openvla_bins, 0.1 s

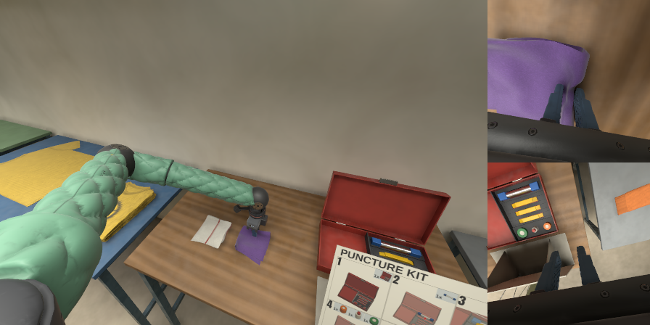R 726 190 430, 0 83 56, 92 22 -33, 26. L 54 311 856, 0 83 56, 40 -52 76, 18. Base. Camera 757, 0 -83 -56

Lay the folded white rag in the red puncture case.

128 128 128 128 128 128 61 129 125 129 128 128 128 43 128 128 128
